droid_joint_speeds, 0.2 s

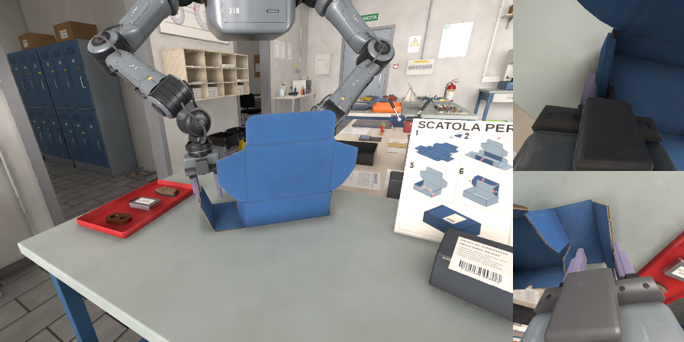R joints 34 40 -68 85 -62 -33 117, 390 -217 78, 0 8 -100, -1 -100 -8, 50. L joints 36 29 -96 82 -13 -51 105, 410 116 24, 43 -1 -90, 0 -100 0, 13. Torso joints 645. Base. Camera 1039 -203 377, -92 18 -35, 20 98 -4

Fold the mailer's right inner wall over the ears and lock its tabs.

[0.06, -0.28, -0.08, -0.11, -0.15, -0.30, 0.18, 0.68, 0.00, 0.00, 0.00, 0.00, 0.00, 0.00, 0.00, 0.96, 0.000, 0.000, 0.000, 0.00]
